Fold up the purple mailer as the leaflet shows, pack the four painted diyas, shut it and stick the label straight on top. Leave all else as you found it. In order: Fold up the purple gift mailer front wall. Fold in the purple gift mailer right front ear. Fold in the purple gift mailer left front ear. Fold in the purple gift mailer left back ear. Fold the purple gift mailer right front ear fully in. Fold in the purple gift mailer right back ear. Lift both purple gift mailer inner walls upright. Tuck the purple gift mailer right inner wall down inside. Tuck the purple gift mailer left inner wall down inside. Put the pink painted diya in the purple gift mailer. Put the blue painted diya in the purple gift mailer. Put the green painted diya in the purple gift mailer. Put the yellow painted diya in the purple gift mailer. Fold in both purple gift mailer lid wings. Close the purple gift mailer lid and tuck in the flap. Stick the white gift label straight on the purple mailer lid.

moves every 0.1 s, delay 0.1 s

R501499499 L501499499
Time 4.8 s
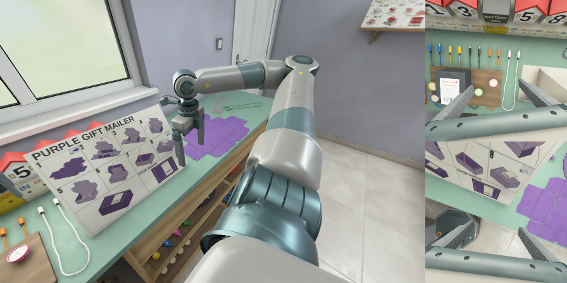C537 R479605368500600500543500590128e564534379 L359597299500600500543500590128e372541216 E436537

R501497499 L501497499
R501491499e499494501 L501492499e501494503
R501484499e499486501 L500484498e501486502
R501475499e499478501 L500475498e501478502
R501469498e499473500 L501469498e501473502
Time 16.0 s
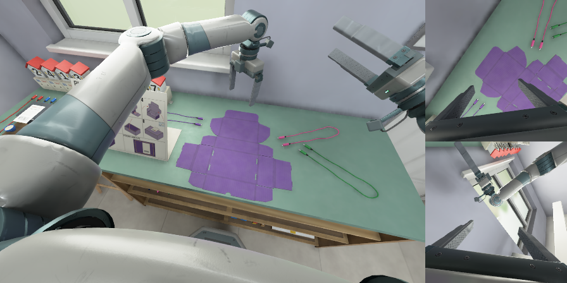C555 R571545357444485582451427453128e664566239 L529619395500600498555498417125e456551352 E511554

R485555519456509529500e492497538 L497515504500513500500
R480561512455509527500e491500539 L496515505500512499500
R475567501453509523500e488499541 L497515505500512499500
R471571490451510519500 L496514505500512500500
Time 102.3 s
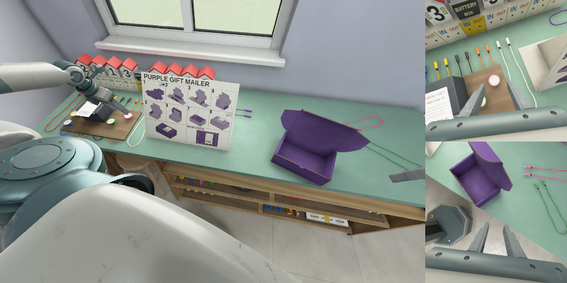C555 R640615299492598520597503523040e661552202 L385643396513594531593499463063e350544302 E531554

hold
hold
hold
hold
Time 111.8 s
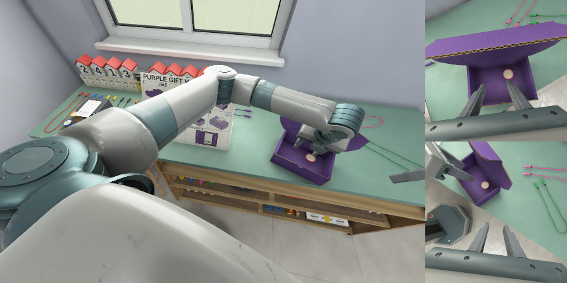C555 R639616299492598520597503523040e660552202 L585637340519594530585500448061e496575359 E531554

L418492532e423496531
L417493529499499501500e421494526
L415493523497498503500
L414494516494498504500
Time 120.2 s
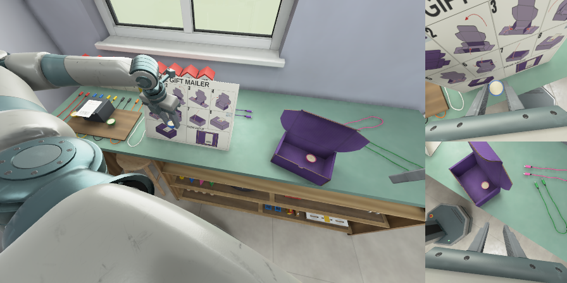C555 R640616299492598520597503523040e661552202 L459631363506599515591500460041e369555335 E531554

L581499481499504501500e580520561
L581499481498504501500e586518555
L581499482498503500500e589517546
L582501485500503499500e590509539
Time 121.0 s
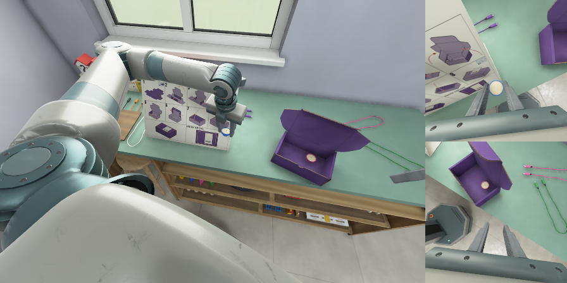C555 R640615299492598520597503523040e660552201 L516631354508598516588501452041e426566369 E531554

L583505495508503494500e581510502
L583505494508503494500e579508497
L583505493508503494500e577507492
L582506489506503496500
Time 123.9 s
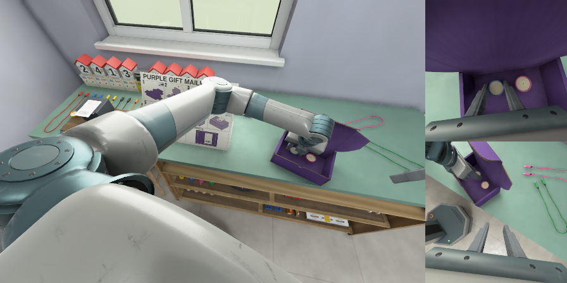C555 R639616299492598520597503523040e660552201 L592660350518594529585500448056e499585354 E531554

hold
L498497499
L494477493
L488452485e497476510
L477438484e489469516
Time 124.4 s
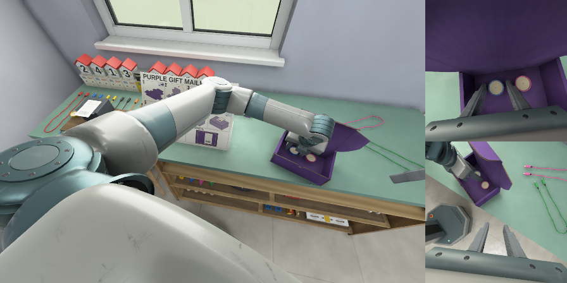C555 R639616299492598520597503523040e660552201 L592659349517594529585500448057e499584354 E531554

L464441488500500500503e478470520
L448457500e461478524
L434471512
L423483519499499501500
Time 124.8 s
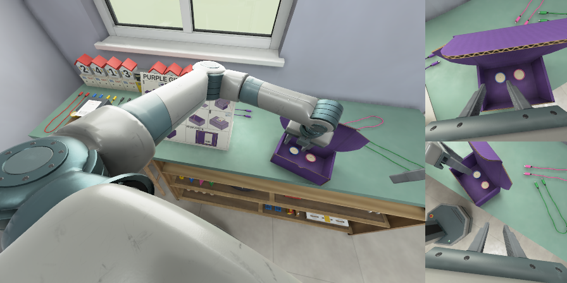C555 R639616299492598520597503523040e660552202 L582639345519594530585500448060e492574361 E531554

L418488520498498501500
L415491516496494503500e425494518
L413493511494490504503e426493513
L413493507492487504500e426492508
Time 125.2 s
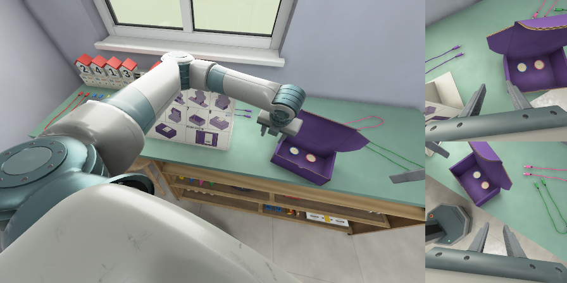C555 R639616299492598520597503523040e660552201 L555634351517594528586499450060e467572369 E531554

L412494505491486504500e423493503
L411495504491486505500e420492499
L411495504491486505500
L411495505492485504500
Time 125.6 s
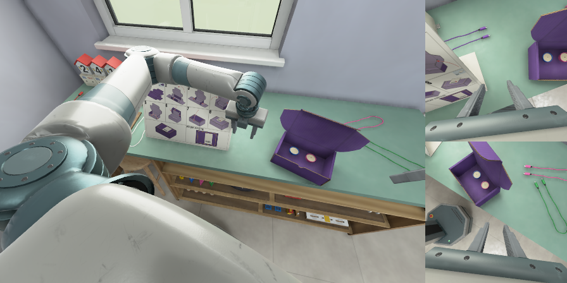C555 R639616299492598520597503523040e660552201 L522632353509597521594499465063e434568370 E531554

L412495508494484503500
L413497511496482502500
L414498514499481502500
L414500516500479502500e420482462
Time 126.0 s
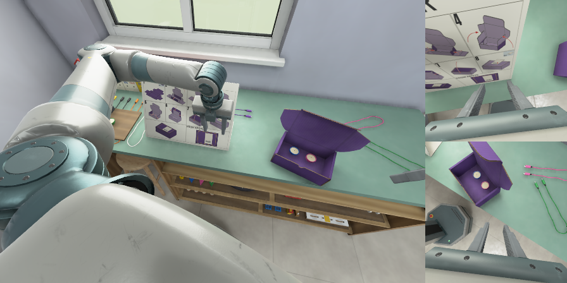C555 R640615299492598520597503523040e660552201 L497630356504599515598499481063e411565364 E531554

L415499517501479501500
L416499517501478501500
L416499516502479501500
L416499517502479501500
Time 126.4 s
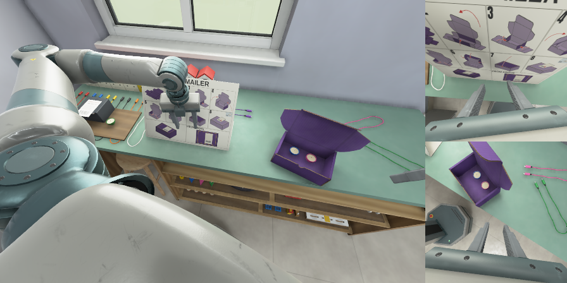C555 R640615299492598520597503523040e660552201 L468630361499599516600500506063e383559349 E531554

L416499517502479501500
L416499517502479501500
L416499516502479501500
L416499517502479501500
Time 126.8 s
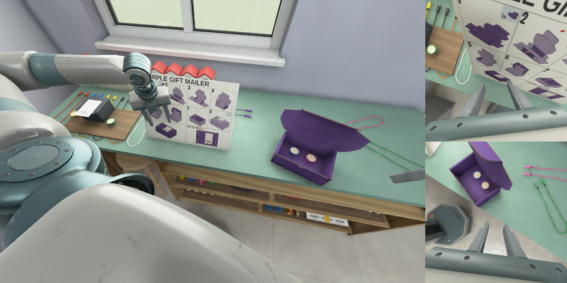C555 R640615299492598520597503523040e661552202 L439630367494598517595500531063e363552328 E531554

L416499517502479501500
L417501520503477502500e480487460
L417503523505475504500e486492469
L419507527506473506500
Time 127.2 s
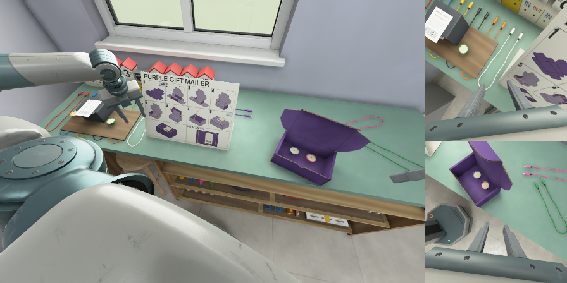C555 R640615299492598520597503523040e661552202 L410630373489598516584500554063e353545310 E531554

L420511529507472508500
L427517528507474507500
L436524526506479506500
L452529518504487504500
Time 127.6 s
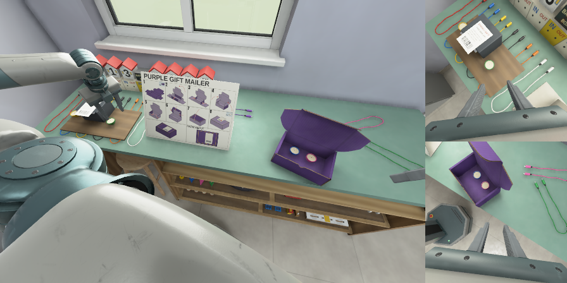C555 R640615299492598520597503523040e661552202 L382634383477596518562501578063e351543305 E531554

L469529512
L485522505501498502500
L495511502
hold
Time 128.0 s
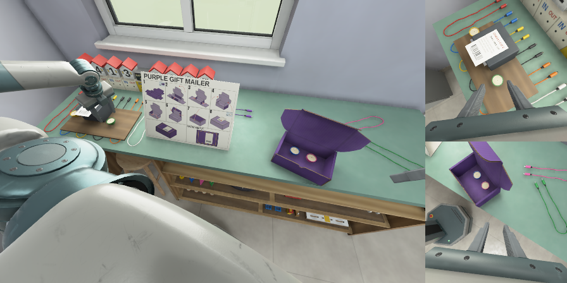C555 R640615299492598520597503523040e661552202 L369644388471594517552500585063e352544308 E531554

hold
hold
hold
L501499499
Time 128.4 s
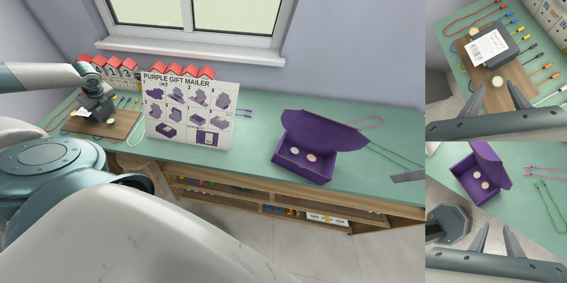C555 R640615299492598520597503523040e661552202 L368645388470594517552501585063e353544308 E531554

L502499499
hold
hold
L501499498
hold
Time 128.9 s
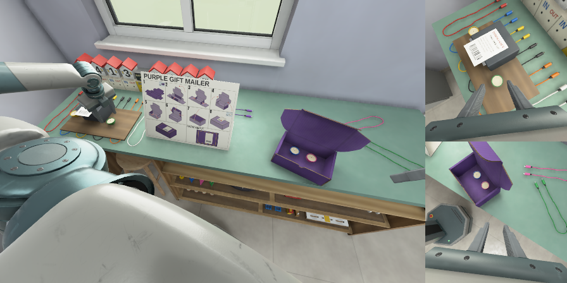C555 R640615299492598520597503523040e661552202 L369645388470594517552501585063e353544309 E531554

hold
L495516504
L491532509
L489539510
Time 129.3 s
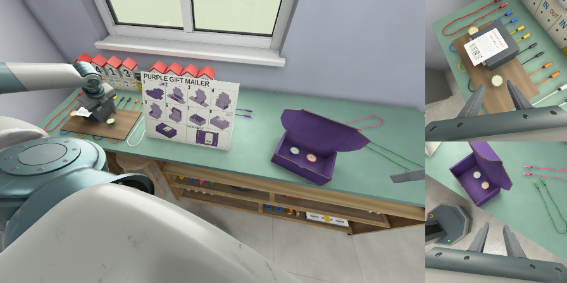C555 R640615299492598520597503523040e661552202 L369646388470594518552501585063e353544309 E531554

L491532508
L494518503
L497507500501500500475
hold
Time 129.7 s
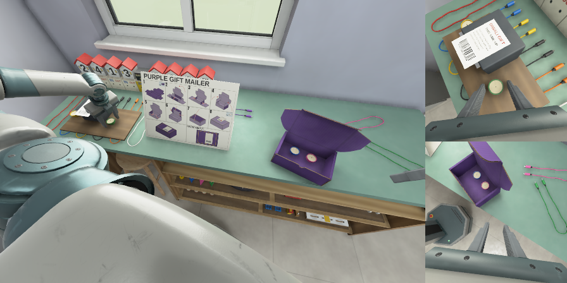C555 R640615299492598520597503523040e661552201 L365658391471594517552501585063e356548315 E531554

hold
hold
L502495498
L510473494500500500495
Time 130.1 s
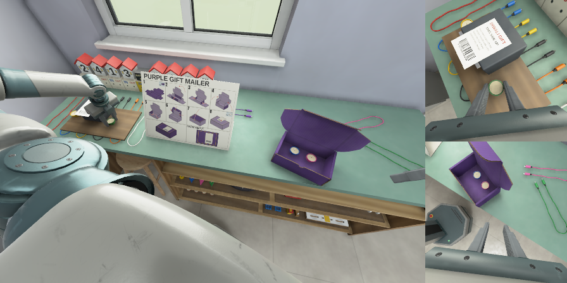C555 R640615299492598520597503523040e661552202 L365658392470594518552500585041e356548315 E531554

L521450489e491491482
L532436484500502499500e489492477
L541438479499505498500
L552452475496513496500
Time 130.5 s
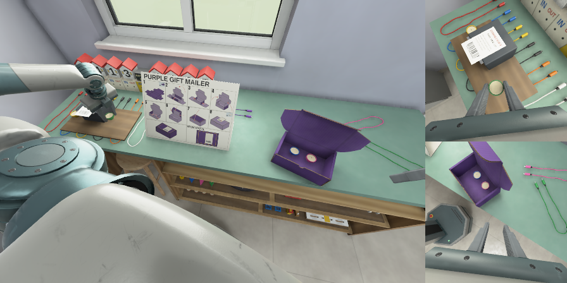C555 R640615299492598520597503523040e661552202 L372643388471594518553500585041e353546309 E531554

L563467471494522494500
L572480469493528493500
L577487468493530492500
L580492471494527494500
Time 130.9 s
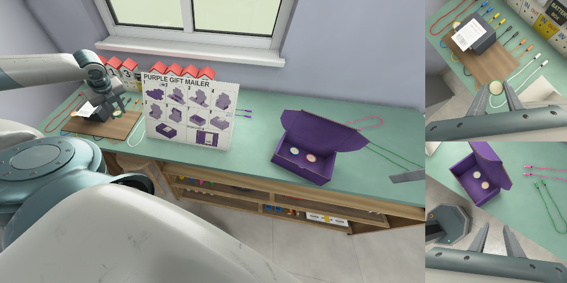C555 R640616299492598520597503523040e661552202 L397632378483597519575500566041e351544306 E531554

L582495474495524496500
L583498478497522498500
L583499480497521499500
L582499481498521499500
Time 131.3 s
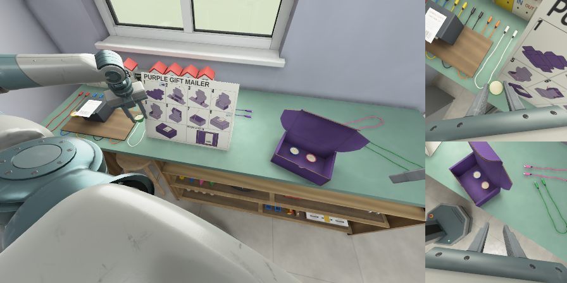C555 R640616299492598520597503523040e661552202 L422631371491598518589500545041e355546314 E531554

L582499481498521499500
L581499481498521499500e549523560
L581500481498521499500
L581499482498521499500
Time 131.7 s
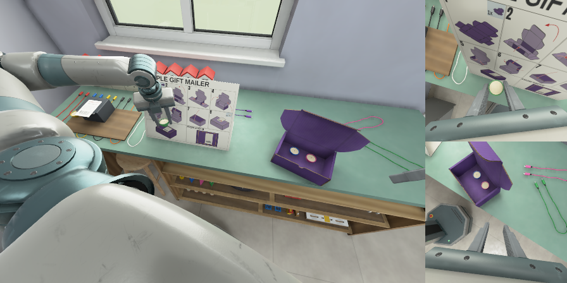C555 R640616299492598520597503523040e661552202 L450631365496598517598501522041e368554334 E531554

L582499482498521499500
L582499481498520499500
L582499481499520499500e579516547
L581500482499520499500e581512541
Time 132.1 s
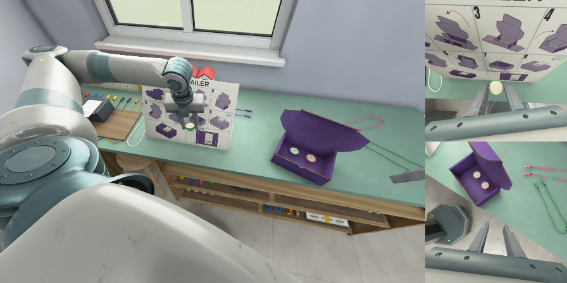C555 R640616299492598520597503523040e661552201 L478630359500599515600500497041e390562353 E531554

L581500484500520499500
L581502487502518498500
L582503490505516497500
L583504493507514496500
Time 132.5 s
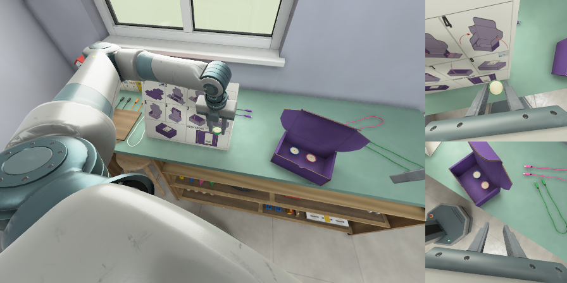C555 R640615299492598520597503523040e660552201 L510631354505599516596500472041e425567368 E531554

L583504494508514496500
L583504494509513496500e578508504
L583505494509513495500e575505499
L582505491509512495500
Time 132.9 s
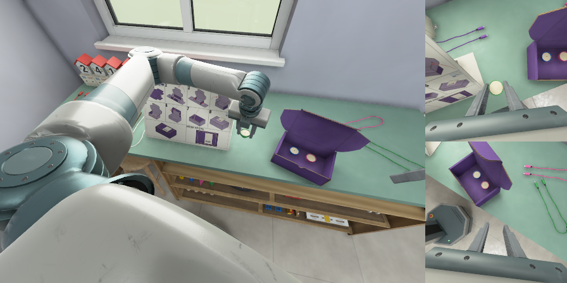C555 R639616299492598520597503523040e660552201 L535633353511597523591500459041e447570371 E531554

L580505487507511496500
L576505479505508497500
L573505471e574507479
L571506464e575507473
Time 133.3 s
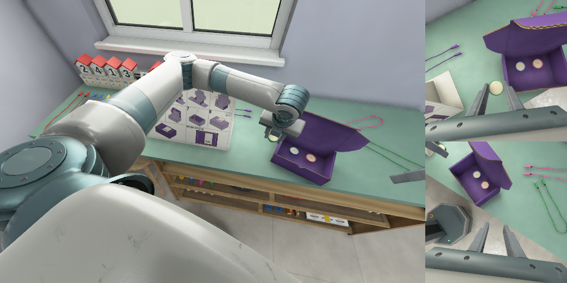C555 R639616299492598520597503523040e660552201 L563635348517594528585500448041e473572368 E531554

L570506461e574506468
L567505460e569505465
L562505462e563504463
L550504469
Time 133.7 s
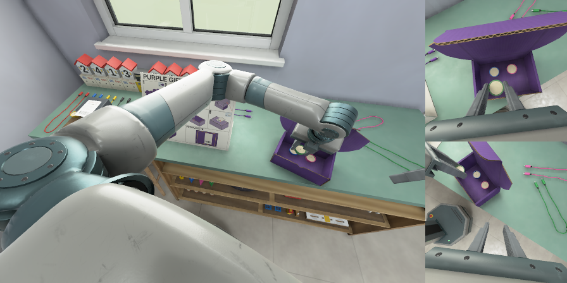C555 R639616299492598520597503523040e660552201 L588637335517594529585500447041e499574358 E531554

L537503478
L520501488
hold
L501499499
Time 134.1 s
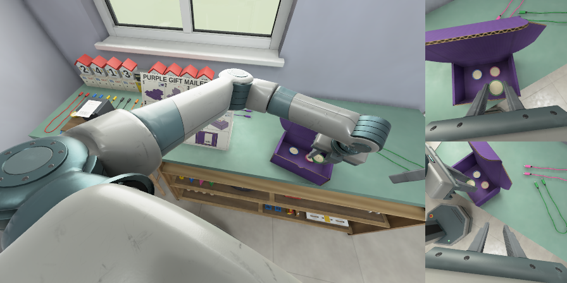C555 R639616299492598520597503523040e659552202 L600639328518594529585500448041e513575349 E531554

hold
hold
hold
hold
L498498500
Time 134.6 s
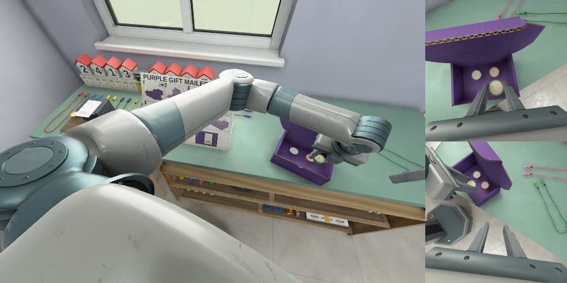C555 R639616299492598520597503523040e660552202 L601639327518594529585500447041e513575348 E531554

L497498501
hold
hold
L498499500
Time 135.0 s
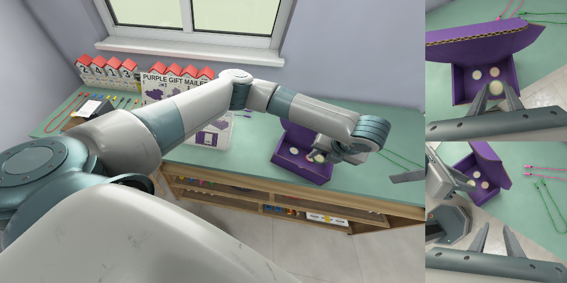C555 R639616299492598520597503523040e660552202 L600639328518594529585499448041e513575349 E531554

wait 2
L499521500
L500542502
L500554502e499530491
L500549503e499525492
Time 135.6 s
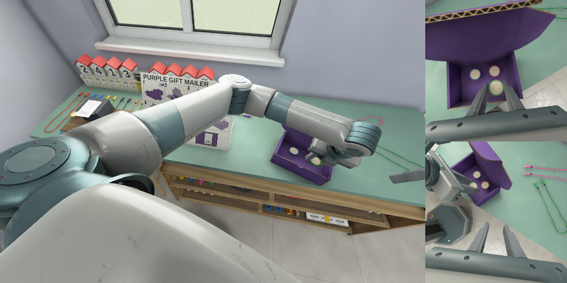C555 R639616299492598520597503523040e660552202 L601647328518594529585500448041e513578348 E531554

L500535502
L499523501
L499511500
hold
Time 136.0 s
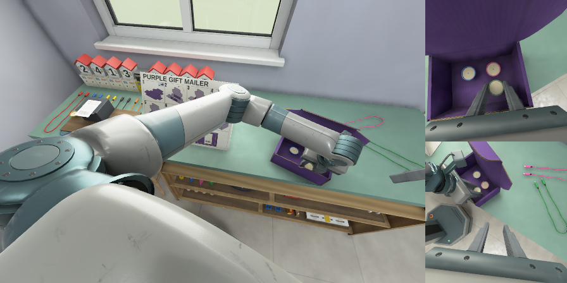C555 R639615299492598520597503523040e660552202 L601660329518594529585500447041e512586345 E531554

hold
hold
L499499500500499500515
hold
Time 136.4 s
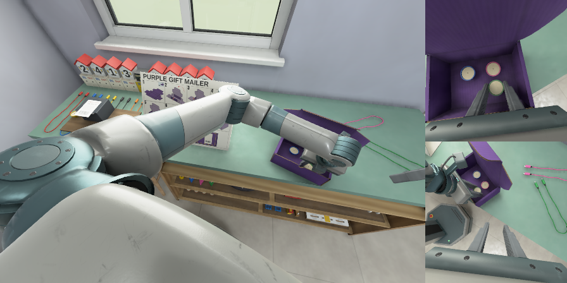C555 R639615299492598520597503523040e660552202 L601660329518594529585500447045e512586345 E531554

hold
hold
L498494499
L497471498
L494447498
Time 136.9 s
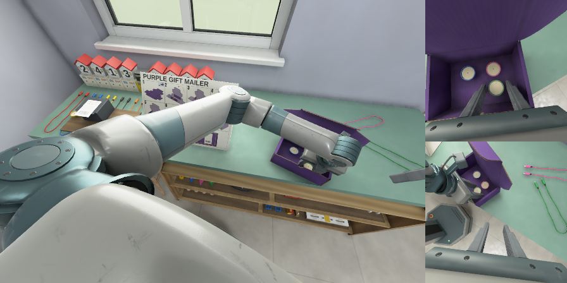C555 R639615299492598520597503523040e660552202 L601660329518594529586500448056e512586345 E531554

L483437504e491466519
L470445512500500500503e479470525
L452463524e460478533
L439478533500500500505e444487537
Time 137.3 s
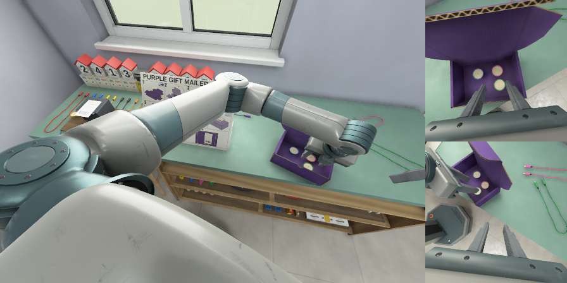C555 R639616299492598520597503523040e659552202 L596642330518594529585499448056e509577351 E531554

L429488539
L426491541
L424493539
L423494534499498501500e422493524
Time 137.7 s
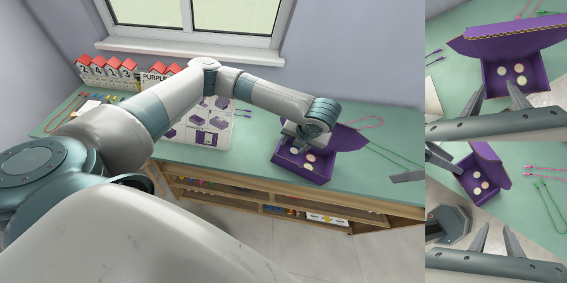C555 R639616299492598520597503523040e660552201 L575636342519594529585499448061e487573363 E531554

L420494526496494502500
L417494518494489503500
L414494511492486504500
L413495506491485505500e426493503
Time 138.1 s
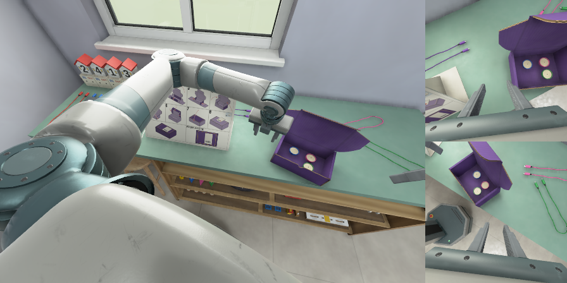C555 R639616299492598520597503523040e660552201 L548634352517595527588498453061e460571370 E531554

L412494505491485505500
L413494504491485504500
L413494506492484504500
L413496507493484504500
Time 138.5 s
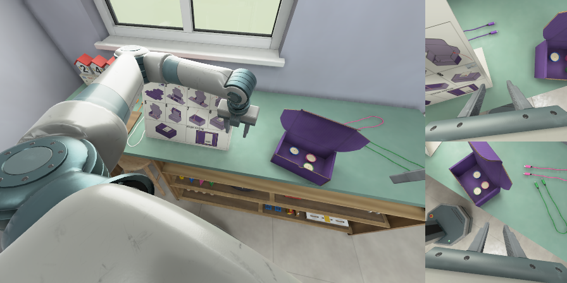C555 R639616299492598520597503523040e660552201 L519631354508598519595498469061e433568370 E531554

L414497511496483503500
L415499513499483502500e416485468
L416499516501483501500e417483461
L416499517502483501500e421481455
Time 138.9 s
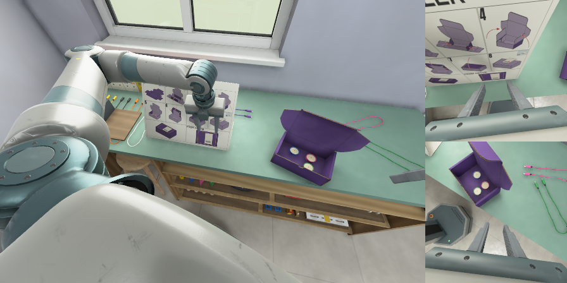C555 R640616299492598520597503523040e660552201 L490630357502599515599499488061e404565361 E531554

L416499517501483501500
L416499517501483501500
L416499517502483501500
L417499517502483501500
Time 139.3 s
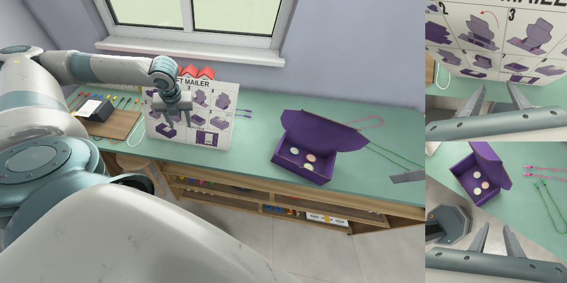C555 R640616299492598520597503523040e661552201 L461630363499599516600500509061e377558344 E531554

L417499516502483501500
L417499516502483500500
L417499516502483500500
L417499517502483501500e472483449
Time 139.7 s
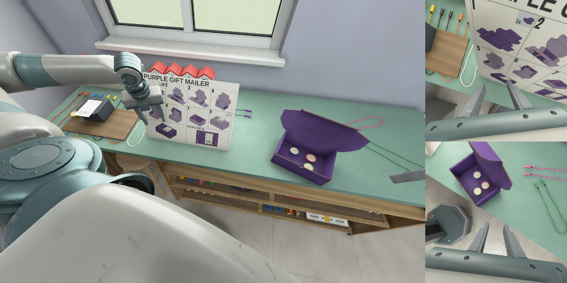C555 R640616299492598520597503523040e661552202 L432630369495598517596500529061e359550322 E531554

L417498519502483501500
L418498520503483502500
L418498522503483502500
L418498524503482503500
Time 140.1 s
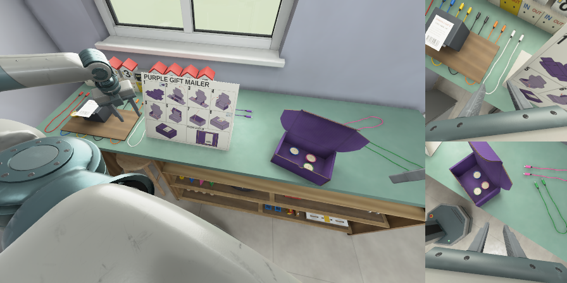C555 R640616299492598520597503523040e661552202 L404631375491598518588499547061e351544305 E531554

L418498526503482503500e495496485
L419498527503482504500e498501494
L419498526503482504500e499504498
L419497526503483504500
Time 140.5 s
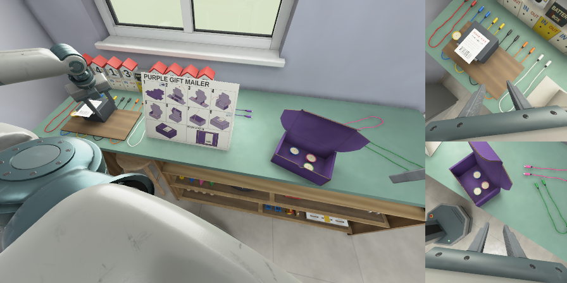C555 R640616299492598520597503523040e661552202 L375630384484597518576500565061e349541298 E531554

L420497526503483503500
L420497526503483503500
L420497527503482504500
L421498527503482504500
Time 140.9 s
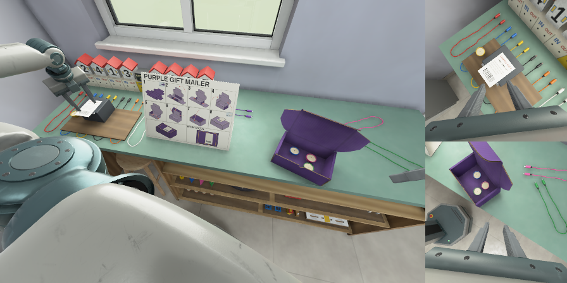C555 R640616299492598520597503523040e661552202 L344630394477596516559500581061e350543302 E531554

L425501525503482504500
L433507522503483504500
L453520515502488503500
L475533508502493502500
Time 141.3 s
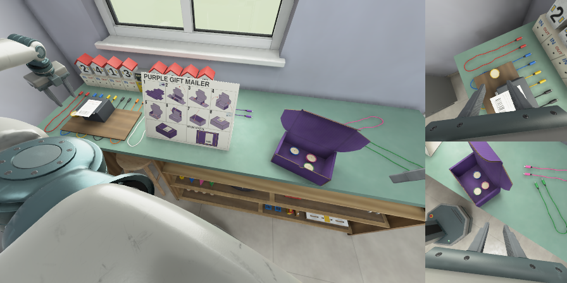C555 R640616299492598520597503523040e661552202 L320630401471595513542500591061e353546310 E531554

L494539501501497502500
L504535498
L506522498
L504510498
